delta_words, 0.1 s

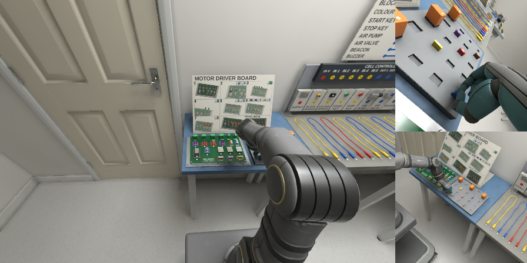R 277 527 404, 0 100 0, 100 0 3, 0, tips 15 36 86, 16 45 91, 5 36 57. Base. Camera 550, 0 67 74, 100 0 0

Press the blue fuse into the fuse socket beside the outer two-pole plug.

R up 3 near 1 tipaway 0t500499502i500498499m500500500 B500500500
